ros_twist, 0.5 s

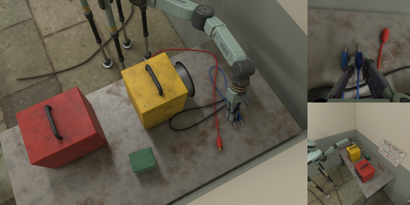R 975 -219 34, 35 -41 -84, -54 -82 17, 14. Base. Camera 904 -691 1082, -23 26 -94, 77 63 -1

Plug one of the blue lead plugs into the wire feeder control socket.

twist: {linear: {x: -0.091, y: 0.037, z: 0.167}, angular: {x: 0.11, y: 0.01, z: 0.34}}
gripper: {position: 0.000}
cmd_vel: {linear: {x: 0.000, y: 0.000}, angular: {z: 0.000}}
